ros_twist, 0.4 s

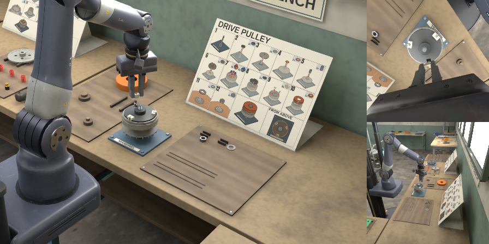R 434 21 135, 0 0 -100, -89 46 0, 17. Base. Camera -681 -969 1000, 68 49 -54, 61 -79 5

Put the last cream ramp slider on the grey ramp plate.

twist: {linear: {x: -0.001, y: 0.005, z: -0.032}, angular: {x: -0.01, y: 0.01, z: -0.04}}
gripper: {position: 0.011}
cmd_vel: {linear: {x: 0.000, y: 0.000}, angular: {z: 0.000}}
